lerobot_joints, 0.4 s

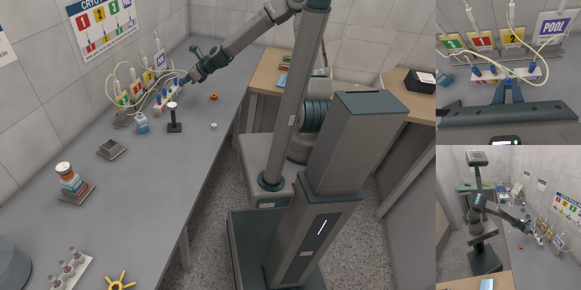R joints 5 41 57 119 34 -12 -73, 459 431 111, 30 70 -65, 92 -39 0, 13. Torso joints 515. Base. Camera -595 397 711, 72 -9 -69, -10 -99 3
{"j1.pos": 4.6, "j2.pos": 41.0, "j3.pos": 56.6, "j4.pos": 119.4, "j5.pos": 34.3, "j6.pos": -11.8, "j7.pos": -72.7, "grip.pos": 12, "t1.pos": 515.1, "forward.pos": 0.0, "left.pos": 0.0, "turn_left.pos": 0.0}

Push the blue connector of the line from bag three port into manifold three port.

{"j1.pos": -5.5, "j2.pos": 44.1, "j3.pos": 49.0, "j4.pos": 109.3, "j5.pos": 36.4, "j6.pos": -8.9, "j7.pos": -73.7, "grip.pos": 0, "t1.pos": 515.4, "forward.pos": 0.0, "left.pos": 0.1, "turn_left.pos": 0.0}
